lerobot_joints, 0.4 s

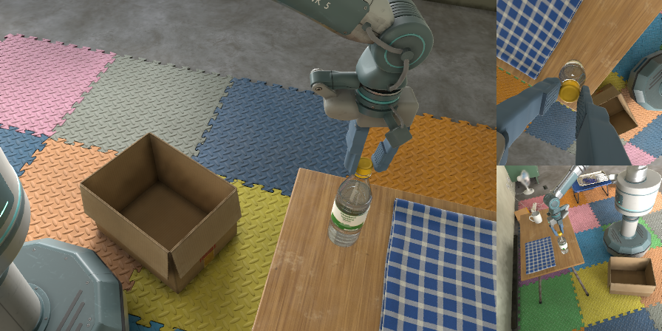R joints -21 67 52 0 62 -87, 709 261 739, -2 -1 -100, -95 -32 2, 30. Torso joints 79. Camera 673 -296 1321, -17 64 -75, 96 28 2
{"j1.pos": -21.1, "j2.pos": 67.3, "j3.pos": 52.3, "j4.pos": 0.0, "j5.pos": 61.8, "j6.pos": -87.4, "grip.pos": 33, "t1.pos": 78.6}

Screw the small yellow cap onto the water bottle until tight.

{"j1.pos": -21.7, "j2.pos": 69.3, "j3.pos": 50.2, "j4.pos": 0.8, "j5.pos": 61.8, "j6.pos": -36.1, "grip.pos": 0, "t1.pos": 78.2}
